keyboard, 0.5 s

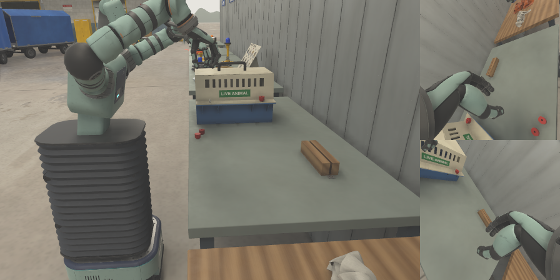R -19 126 952, 0 100 0, 93 0 36, 33, tips 12 16 104, 18 62 105, 3 62 105. L -43 172 1292, 1 100 0, -86 1 51, 36, tips 13 -15 105, 18 -64 106, 4 -64 105. Base. Camera 507, -1 37 93, 100 2 0

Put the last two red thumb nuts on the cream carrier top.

L> a10 f114 w1 z7
